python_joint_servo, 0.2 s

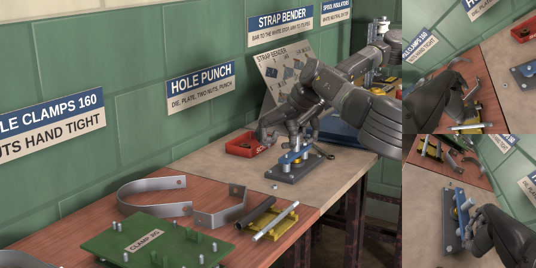R joints 125 43 -117 108 -90 42 -153, 524 -110 57, 0 0 -100, 75 66 1, 5, tips 17 32 106, 18 60 108, 7 43 64, -9 41 57, -21 39 52. L joints 128 48 -102 109 79 -75 63, 536 189 152, 0 0 -100, -100 0 0, 14, tips 18 -26 106, 17 -67 107, 6 -44 75, -10 -40 66, -21 -39 60. Torso joints 191. Base. Camera 247 1334 606, 37 -87 -33, -92 -38 -4
right.servo_j([2.185, 0.749, -2.043, 1.891, -1.578, 0.729, -2.677])
right.gripper.move(0.005)
right.move_thumb(0.017, 0.032, 0.106)
right.move_index(0.018, 0.060, 0.108)
right.move_middle(0.007, 0.043, 0.064)
right.move_ring(-0.009, 0.041, 0.057)
right.move_little(-0.021, 0.039, 0.052)
left.servo_j([2.227, 0.844, -1.774, 1.901, 1.376, -1.306, 1.091])
left.gripper.move(0.014)
left.move_thumb(0.018, -0.026, 0.106)
left.move_index(0.017, -0.067, 0.107)
left.move_middle(0.006, -0.044, 0.075)
left.move_ring(-0.010, -0.040, 0.066)
left.move_little(-0.021, -0.039, 0.060)
torso.move(0.191)
base.move(0.000, 0.000, 0.000)

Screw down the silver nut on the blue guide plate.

right.servo_j([2.200, 0.733, -2.058, 1.906, -1.633, 0.746, -2.560])
right.gripper.move(0.000)
right.move_thumb(0.019, 0.041, 0.101)
right.move_index(0.020, 0.049, 0.102)
right.move_middle(0.007, 0.044, 0.063)
right.move_ring(-0.010, 0.042, 0.056)
right.move_little(-0.021, 0.040, 0.051)
left.servo_j([2.227, 0.845, -1.774, 1.901, 1.376, -1.306, 1.091])
left.move_thumb(0.017, -0.026, 0.106)
left.move_middle(0.006, -0.043, 0.074)
left.move_ring(-0.010, -0.040, 0.065)
